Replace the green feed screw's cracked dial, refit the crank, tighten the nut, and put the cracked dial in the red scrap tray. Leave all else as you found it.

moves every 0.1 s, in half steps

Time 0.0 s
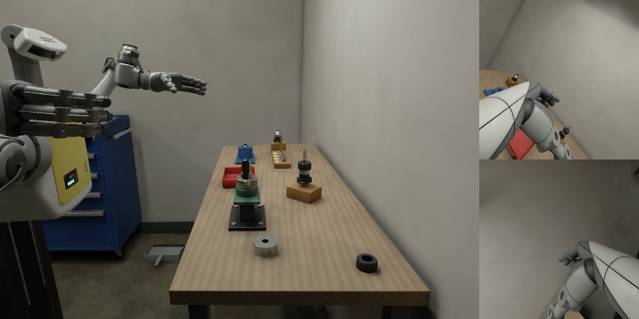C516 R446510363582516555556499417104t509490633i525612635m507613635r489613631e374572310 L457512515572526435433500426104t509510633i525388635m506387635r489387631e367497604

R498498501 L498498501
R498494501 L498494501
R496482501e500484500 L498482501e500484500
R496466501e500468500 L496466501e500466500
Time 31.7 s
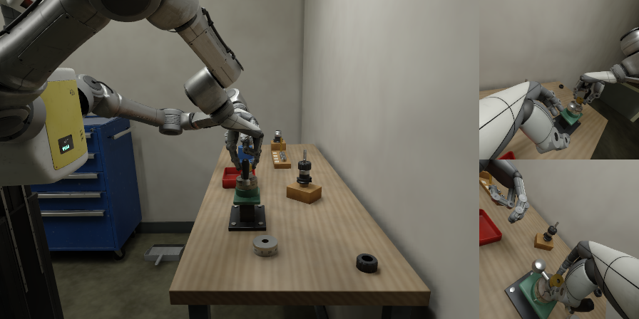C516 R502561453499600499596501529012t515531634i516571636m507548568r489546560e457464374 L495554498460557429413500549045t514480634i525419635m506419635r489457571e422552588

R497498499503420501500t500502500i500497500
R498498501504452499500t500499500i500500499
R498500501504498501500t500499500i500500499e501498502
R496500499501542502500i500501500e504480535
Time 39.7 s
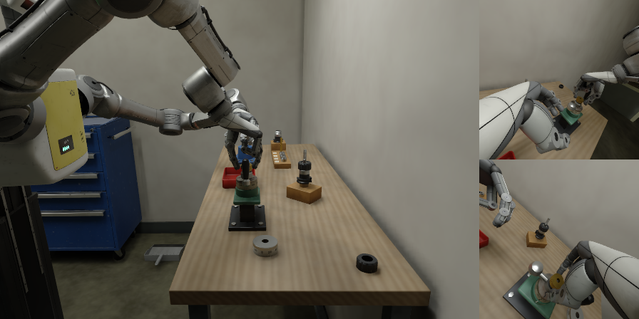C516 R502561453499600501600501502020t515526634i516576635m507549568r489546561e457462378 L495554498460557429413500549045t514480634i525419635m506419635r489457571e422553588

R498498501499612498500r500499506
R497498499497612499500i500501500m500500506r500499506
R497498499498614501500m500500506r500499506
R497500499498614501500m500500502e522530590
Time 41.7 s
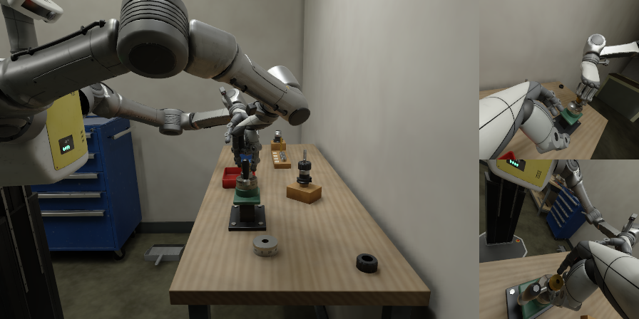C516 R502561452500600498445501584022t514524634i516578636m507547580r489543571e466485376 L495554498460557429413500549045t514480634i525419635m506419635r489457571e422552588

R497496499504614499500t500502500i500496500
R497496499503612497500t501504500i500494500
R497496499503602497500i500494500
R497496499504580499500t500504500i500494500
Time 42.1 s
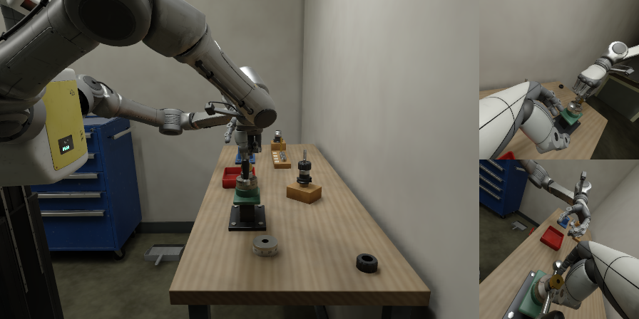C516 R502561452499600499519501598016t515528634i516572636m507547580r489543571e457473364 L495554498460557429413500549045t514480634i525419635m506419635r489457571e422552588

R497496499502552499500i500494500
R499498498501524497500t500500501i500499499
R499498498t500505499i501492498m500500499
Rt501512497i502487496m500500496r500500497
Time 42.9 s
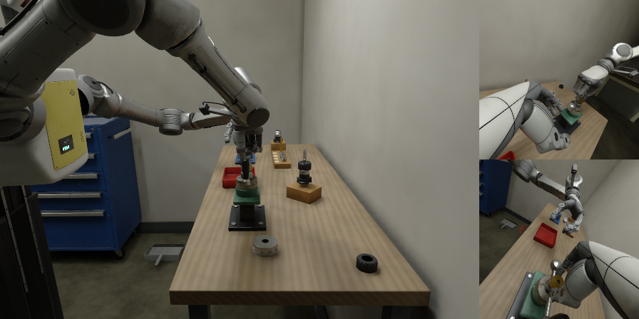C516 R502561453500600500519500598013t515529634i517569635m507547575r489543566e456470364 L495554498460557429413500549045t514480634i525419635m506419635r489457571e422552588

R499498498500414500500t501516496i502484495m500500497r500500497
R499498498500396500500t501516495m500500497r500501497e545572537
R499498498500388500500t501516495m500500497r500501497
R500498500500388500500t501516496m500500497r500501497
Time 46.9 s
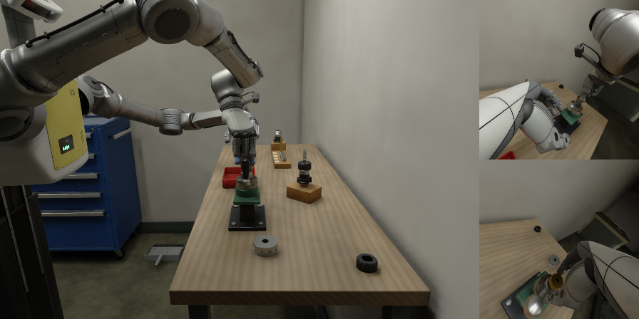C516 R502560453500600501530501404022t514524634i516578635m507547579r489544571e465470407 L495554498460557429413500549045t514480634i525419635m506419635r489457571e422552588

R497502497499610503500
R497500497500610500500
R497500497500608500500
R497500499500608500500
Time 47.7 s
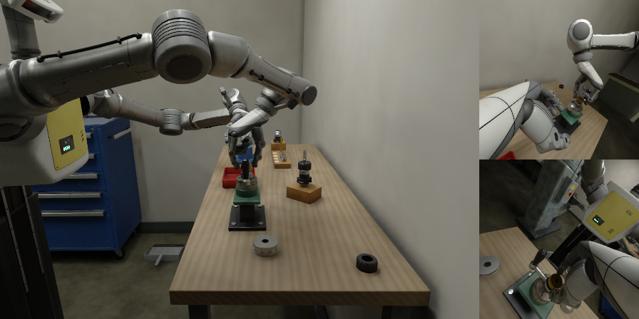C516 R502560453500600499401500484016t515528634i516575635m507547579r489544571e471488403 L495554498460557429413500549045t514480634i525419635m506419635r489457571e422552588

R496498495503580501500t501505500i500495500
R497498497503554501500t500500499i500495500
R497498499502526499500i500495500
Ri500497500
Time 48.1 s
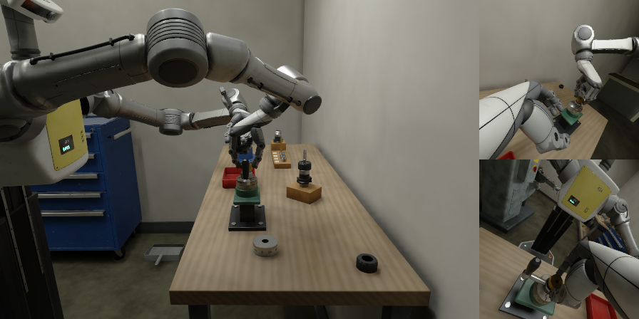C516 R502560453500600500401500517015t515528634i516571636m507547579r489544571e471490393 L495554498460557429413500549045t514480634i525419635m506419635r489457571e422552588

Rt501507499i501494498r500500499
R497500499500500500500t501514497i501488496m500500497r500500497
Rt502519495i502484494
Rt501518495i502484495m500500496r500500497
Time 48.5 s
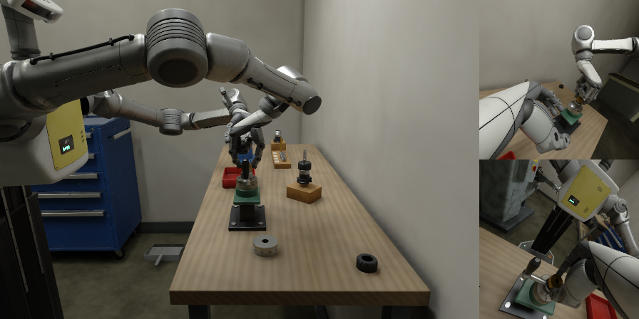C516 R502560453500600500402500518012t515530634i516570635m507547577r489544569e471490393 L495554498460557429413500549045t514480634i525419635m506419635r489457571e422552588

Rt502518495m500500497r500500497
R497498497t501518496m500500497r500500497
Rt501518495m500500497r500500497
R497500497t501517495m500500497r500501497
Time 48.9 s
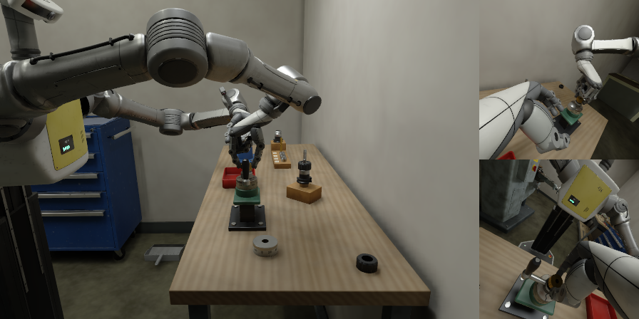C516 R502560453500600500402500518012t515530634i516570635m507547573r489544565e471489393 L495554498460557429413500549045t514480634i525419635m506419635r489457571e422552588

Rt501517495m500500497r500501497
Rt501517495m500500497r500501497
Rt501517495m500500497
Rt501517495m500501498r500501498
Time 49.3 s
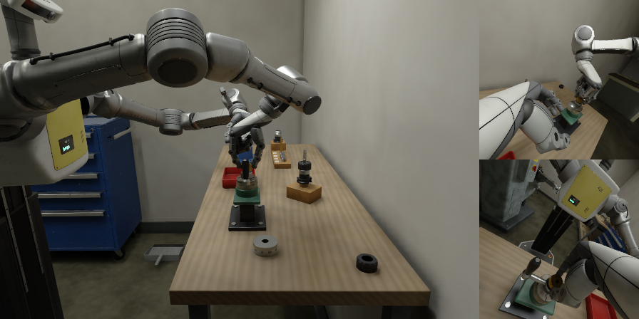C516 R502560453500600500402500518012t515530634i516570635m507547569r489545561e471490393 L495554498460557429413500549045t514480634i525419635m506419635r489457571e422552588

R497500497500482500500t501517495
R497500497500460500500t501517495m500501499r500502499
R497500499500432500500t501517495m500501499e503502561
R497500499500406500500t501517495
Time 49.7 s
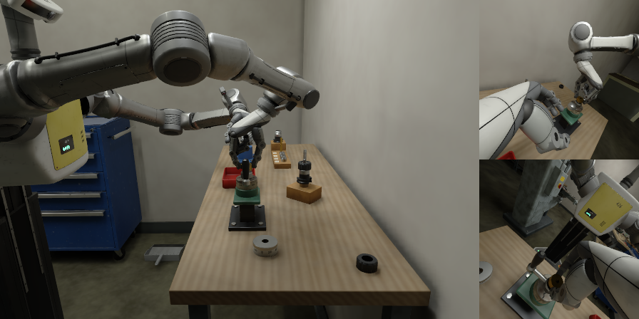C516 R502561453500600500401500489013t515530634i516570635m507548568r489547560e471489400 L495554498460557429413500549045t514480634i525419635m506419635r489457571e422552588

R497498499500392500500t501517495
R497498499500390500500t501517496e490470559
R497500499500390500500t501516496
R497498499499390498500t501516496
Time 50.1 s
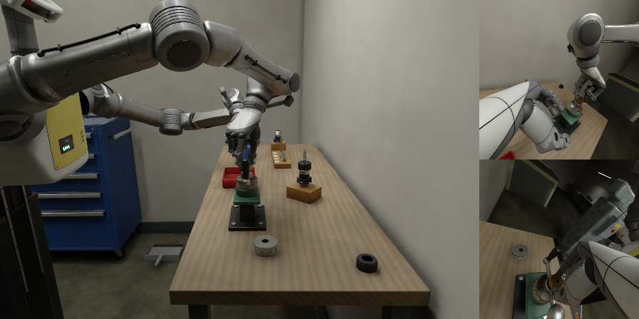C516 R502560452499600501447500415013t515531634i516570635m507549568r489547560e469483410 L495554498460557429413500549045t514480634i525419635m506419635r489457571e422552588

R497498499499390498500t501516496i503483495
R497500499499390498500t500516496
R497500499499390498500t500516496e482452485
R499498498500390500500t500516496
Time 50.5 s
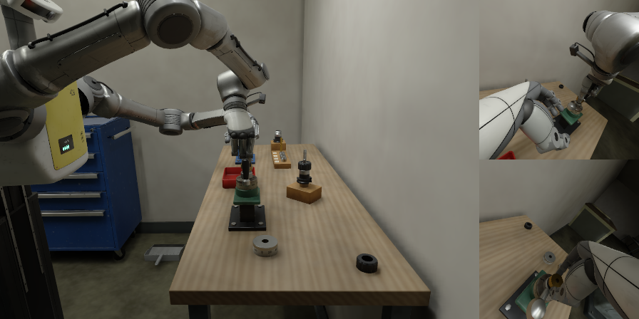C516 R502560452500600500524500403012t515531634i516571635m507549568r489547560e466472409 L495554498460557429413500549045t514480634i525419635m506419635r489457571e422552588

R499498498500390500500t500516496
R497500499500390500500t500516496
R497500499502390499500t500516496e483474430
R498500501502390499500t500516496
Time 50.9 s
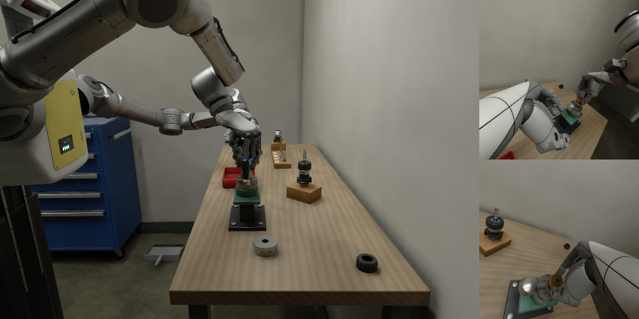C516 R502560452499600500588500452012t515531634i516571635m507549568r489547560e462464396 L495554498460557429413500549045t514480634i525419635m506419635r489457571e422552588

R497500499502392499500t500516495
R497500499502392499500t500516496
R497500499502394499500t500515496e481520401
R496500499503396501500t500516495e481522413
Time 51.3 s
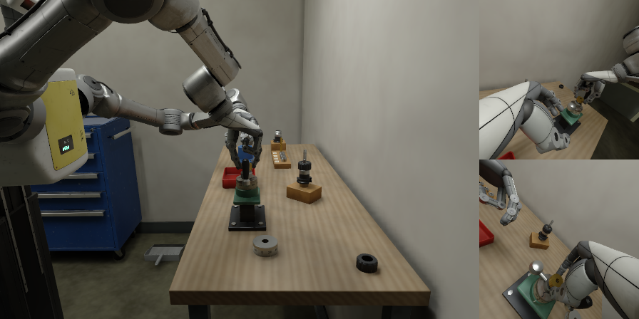C516 R502560452500600499598500520012t515531634i516571635m507549568r489547560e457465375 L495554498460557429413500549045t514480634i525419635m506419635r489457571e422552588

R496500499503412501500t500516495
R497500499503434501500t500515496e496534448
R498500501503460501500t500515496
Rt500515496
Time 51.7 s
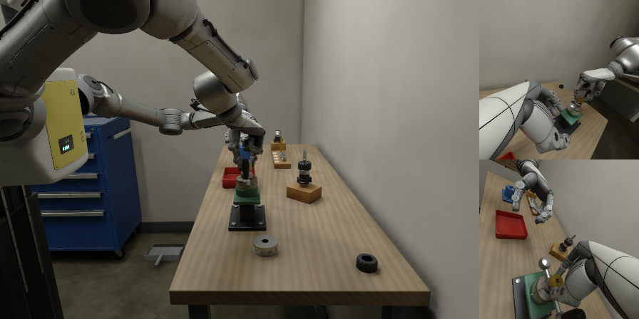C516 R502560452501600499574500567012t515531634i517571635m507549568r489547560e455469364 L495554498460557429413500549045t514480634i525419635m506419635r489457571e422552588

R496500501503498501500t500516495
Rt500516495
Rt500516495
R496494499t500516496
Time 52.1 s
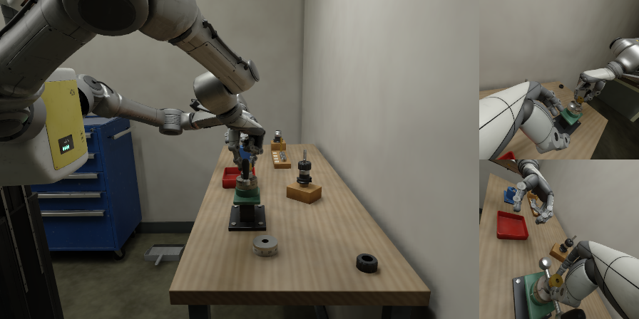C516 R502560452501600500574500567012t515531634i516571635m507549568r489547560e455470363 L495554498460557429413500549045t514480634i525419635m506419635r489457571e422552588

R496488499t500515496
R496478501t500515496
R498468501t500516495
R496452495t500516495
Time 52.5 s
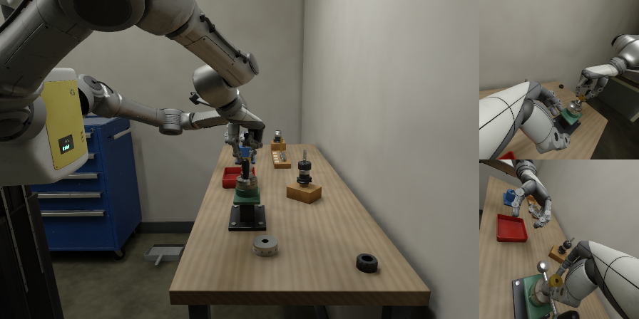C516 R502555452500600500574500567013t515531634i517570635m507549568r489547560e454469362 L495554498460557429413500549045t514480634i525419635m506419635r489457571e422552588

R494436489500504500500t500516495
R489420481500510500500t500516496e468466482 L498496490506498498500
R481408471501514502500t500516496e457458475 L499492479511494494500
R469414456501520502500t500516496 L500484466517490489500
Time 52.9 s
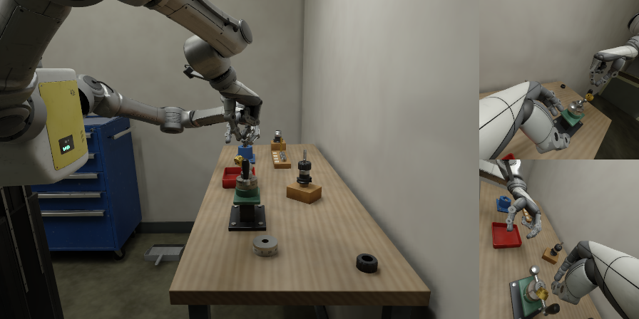C516 R500540449500600500578500562000t517541632i519558632m507549567r489547560e447462357 L495554496462561430412500548045t514480634i525419635m506419635r489457571e423550588

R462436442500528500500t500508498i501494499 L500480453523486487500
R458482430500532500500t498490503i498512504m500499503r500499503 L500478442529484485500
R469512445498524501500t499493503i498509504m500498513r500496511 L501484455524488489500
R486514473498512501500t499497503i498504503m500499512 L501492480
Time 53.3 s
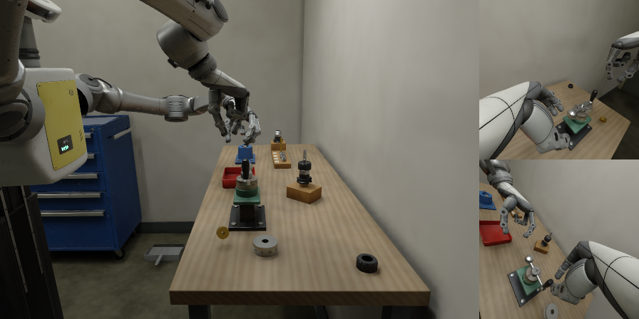C516 R492534436500600501589500545003t516537634i517565635m507546576r489544567e436456349 L496550486475576440408500538045t514480634i525419635m506419635r489457571e429539588

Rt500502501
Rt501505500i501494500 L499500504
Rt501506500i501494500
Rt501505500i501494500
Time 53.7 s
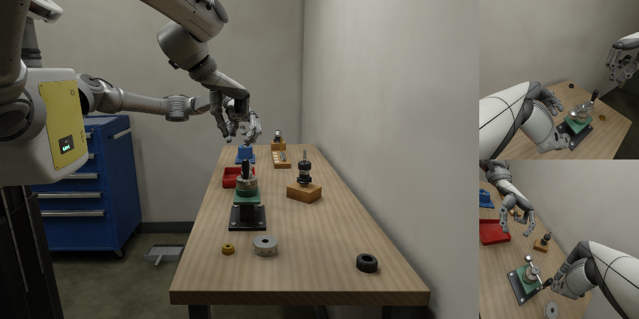C516 R492535436500600500590500544000t517542635i518559636m507547580r489543571e436456349 L497551486475576440408500538045t514480634i525419635m506419635r489457571e430538588

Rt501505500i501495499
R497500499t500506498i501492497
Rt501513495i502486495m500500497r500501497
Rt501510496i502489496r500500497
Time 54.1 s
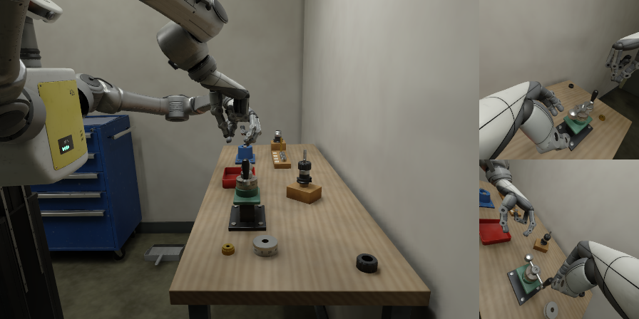C516 R492535436500600500590500544000t518545634i518556636m507547579r489543570e436456349 L497551486475576440408500538045t514480634i525419635m506419635r489457571e430538588

R498500494505504502500t500502499i501497499r500500498
R497504486510506505500t498487500i499513501m500500501r500500501
R496512478517510506500t496476500i498526501m500500503r500500503
R496518472522516509500t496476500i498525500
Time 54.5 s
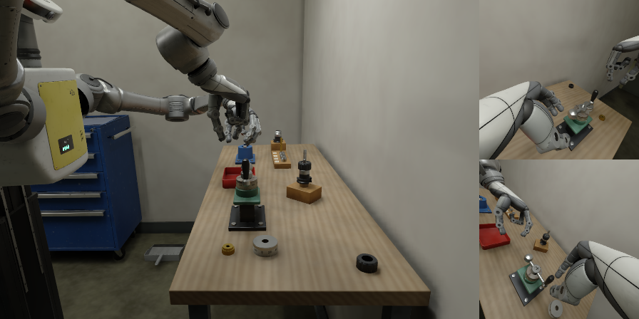C516 R492537433496599509592500539016t515528635i517574637m507547579r489543570e434459345 L497551486475576440408500538045t514480634i525419635m506419635r489457571e430538588

R496526465527518509500
R494530466529518511500t499495499
R494536466531518510500
R494540466531520508500
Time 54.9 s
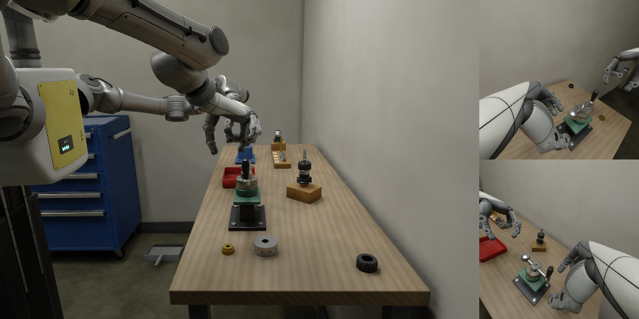C516 R491544427492595532597500526030t513519634i516583636m507547580r489543571e429468334 L497551486475576440408500538045t514480634i525419635m506419635r489457571e430538588

R495546468530520506500
R493550469530518506500i500499500e479534467
R492552467531518504500
R492552467531518504500
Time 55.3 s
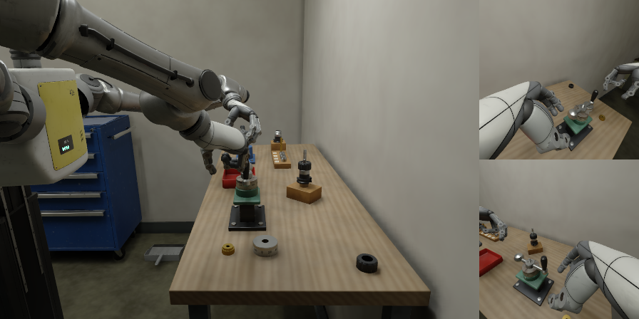C516 R490554420494585553599500512030t513519634i516582636m507547580r489543571e424476326 L497551486475576440408500538045t514480634i525419635m506419635r489457571e430538588

R493558469531520504500
R493562469530520502500
R490562474528516500500
R492558477523514500500
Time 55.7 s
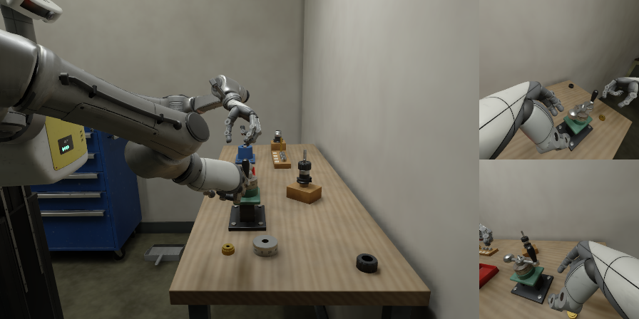C516 R489567415500571571600500499030t513519634i516582636m507547580r489543571e420487320 L497551486475576440408500538045t514480634i525419635m506419635r489457571e430538588

R494556479521514499500
R494556479519514499500
R492558479518512498500
R494554483516510496500
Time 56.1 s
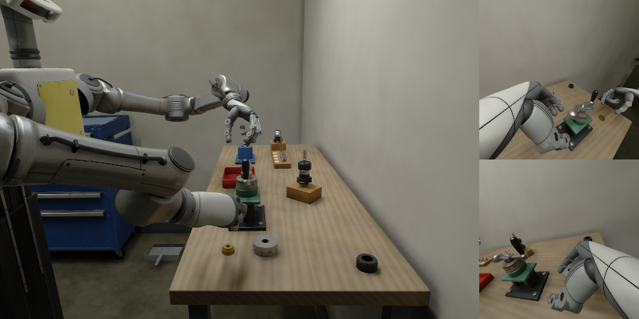C516 R489579411507560580600500491029t513519634i516582636m507547580r489543571e415506314 L497551486475576440408500538045t514480634i525419635m506419635r489457571e430538588

R496546489510508498500
R497532497
R498516501
R499504503500502500500
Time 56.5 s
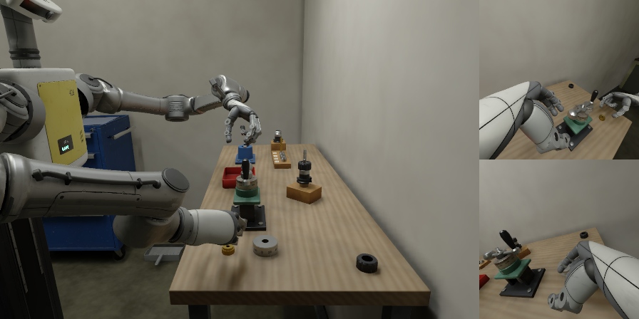C516 R489585410509557581599500488029t513519634i516582636m507547580r489543571e412515312 L497551486475576440408500538045t514480634i525419635m506419635r489457571e430538588

hold
R496498501
R496502501
R496516501e500524500
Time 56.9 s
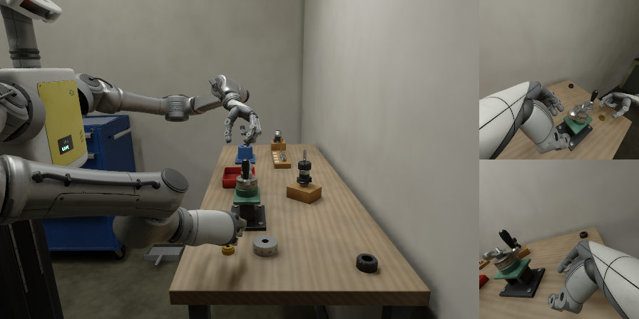C516 R489585410510557581599500488029t513519634i516582636m507547580r489543571e412516312 L497551486475576440408500538045t514480634i525419635m506419635r489457571e430538588

R498530501e498542501
R498536501e499550504
R498536501e499546504
R496532501e496538501
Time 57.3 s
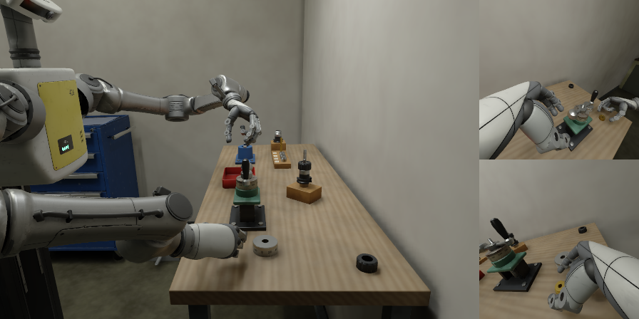C516 R489593410510557581599500488029t513519634i516582636m507547580r489543571e411525312 L497551486475576440408500538045t514480634i525419635m506419635r489457571e430538588

R496528501t500502501i500496500e497536503
R497524503t501504501i500494500
R498518501i500494500
Rt501505500i500494500
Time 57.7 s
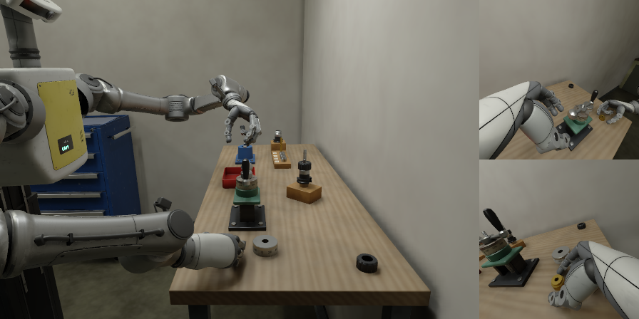C516 R489598410510557581599500488023t514522634i516576636m507547580r489543571e410531312 L497551486475576440408500538045t514480634i525419635m506419635r489457571e430538588

Rt501505500i500494500
Rt501505500i500493500
Rt501505500i500498500
Rt501505500
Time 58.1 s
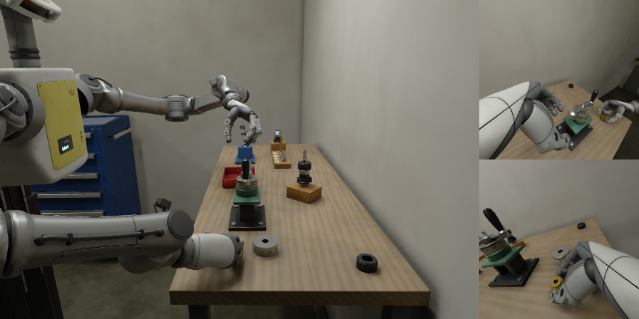C516 R489598410510557581599500488016t515527635i517571636m507547580r489543571e410531312 L497551486475576440408500538045t514480634i525419635m506419635r489457571e430538588

R498500501t501506500
Rt500504499i500495499
Rt501510497i502487496m500500498r500500498
Rt502517495i503480494m500500496r500500497
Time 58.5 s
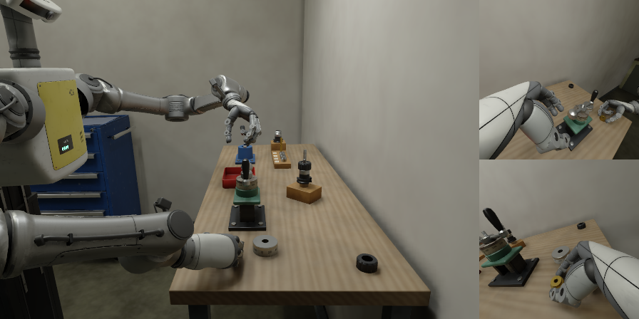C516 R489598410510557581599500488014t515529634i517570636m507547580r489543571e410531312 L497551486475576440408500538045t514480634i525419635m506419635r489457571e430538588

Rt502520494i503479493r500500497
Rt502521494m500500497r500500497
Rt502520494m500500497r500500497
R498492501t502520494i503481494m500500497r500500497
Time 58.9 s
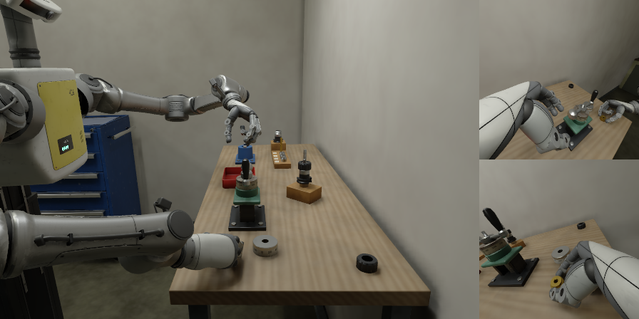C516 R489598410510558581599501488013t515529634i517569635m507548575r489543566e410531312 L497551486475576440408500538045t514480634i525419635m506419635r489457571e430538588

R498474501t502520494m500500497r500501497e502488499
R497458503496500499500t501515496i502485496m500500497r500501497e503472497
R498460505484500502500t501511497i502488497m500500497r500501497e515458499
R498470505471500502500t501514497i502486496m500500497r500501497
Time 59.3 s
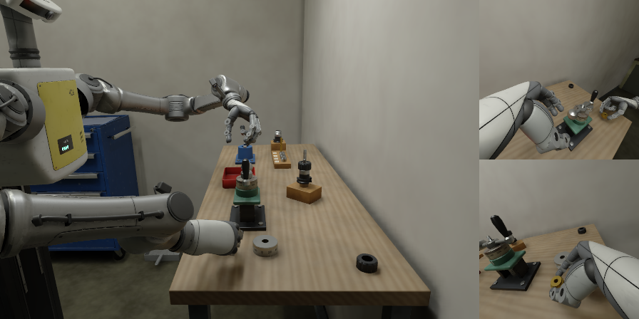C516 R489591410510564576599500487013t515529634i517569636m507548571r489545562e411526312 L497551486475576440408500538045t514480634i525419635m506419635r489457571e430538588

R496482508465498504500t501516496i502484495m500500497
R496490506463498505500t501518495i502482494m500501497r500501499
R498494505463500505500t502520494i503480493r500501499
R496494506463500505500t501520494
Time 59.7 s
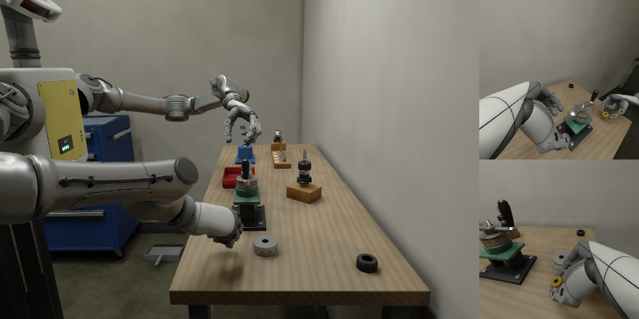C516 R489591410507582557599500488013t515529634i516569635m507549567r489546560e417520314 L497551486475576440408500538045t514480634i525419635m506419635r489457571e430538588

R496492508463500505500t501520494
R498494507463500505500t501520494
R498494507462498505500t501520494
R496496508462498505500t501520494
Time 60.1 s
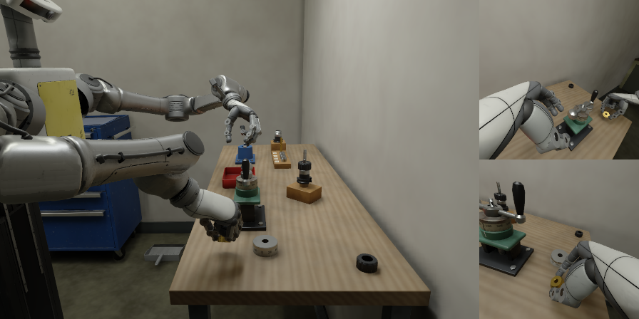C516 R488590410503595532599500488013t515529634i516569635m507549567r489546560e426519319 L497551486475576440408500538045t514480634i525419635m506419635r489457571e430538588

R496496508461500504500t501520494
R499496509463500503500t501520494
R499496509463500505500t501520494
R499496509463500505500t501520494e564500553
